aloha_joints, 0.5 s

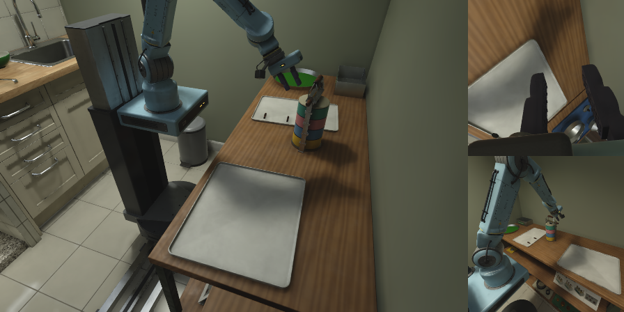R joints 33 23 33 112 -54 21 -49, 606 -67 299, 57 -8 -82, 81 -13 57, 32. Torso joints 588. Camera 725 -915 659, -27 74 -61, 94 34 0
[0.573, 0.401, 0.582, 1.961, -0.950, 0.374, -0.854, 0.44, 0.588]

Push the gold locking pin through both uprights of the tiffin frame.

done
